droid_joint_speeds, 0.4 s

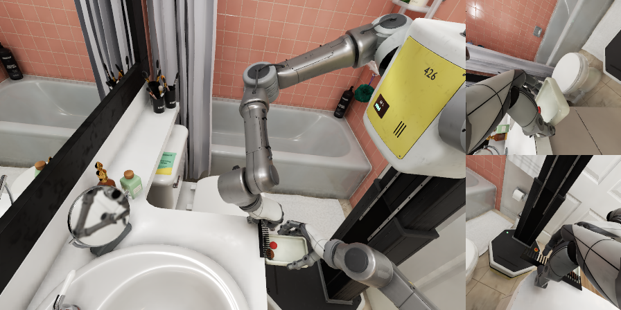R joints 69 6 -87 85 105 -81 -91, 386 111 6, 0 -9 -100, -100 0 0, 13, tips 16 30 122, 18 71 124, 7 48 70, -11 46 62. L joints -5 66 -68 133 -18 -27 1, 310 191 -1, 53 0 -85, -5 100 -3, 82, tips 11 -5 134, 25 -103 137, 7 -104 136, -11 -100 131. Torso joints 861. Camera 540 532 660, -5 -74 -67, -99 -4 11

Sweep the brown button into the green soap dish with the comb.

[0.01, -0.02, 0.03, -0.12, 0.01, -0.05, -0.09, 1.00, 0.000, 0.000, 0.000, 0.000, 0.000, 0.000, 0.000, 0.000, 0.000, 0.000, 0.000, 0.000, -0.05, -0.03, 0.03, -0.01, -0.08, -0.01, -0.02, 0.35, 0.000, 0.002, 0.002, 0.000, 0.000, 0.000, 0.000, 0.000, 0.000, 0.000, 0.000, 0.000, 0.000]
